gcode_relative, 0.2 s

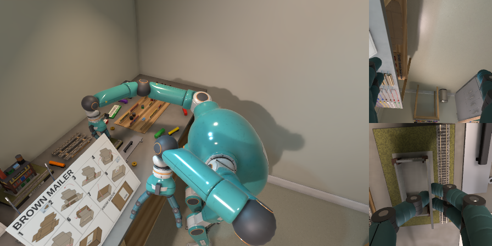R 594 -92 79, -6 1 -100, -91 41 6, 0, tips 0 -8 144, 12 6 146, -12 6 146. L 299 382 207, 12 47 -88, -96 27 1, 126, tips 0 75 145, 12 -74 147, -12 -74 147. Base. Camera 273 717 866, -9 -77 -63, -100 6 6

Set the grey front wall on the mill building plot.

T1 G91 G1 X2.5 Y3.4 Z-3.7 A-0.2 B0.0 C0.0 S0.0
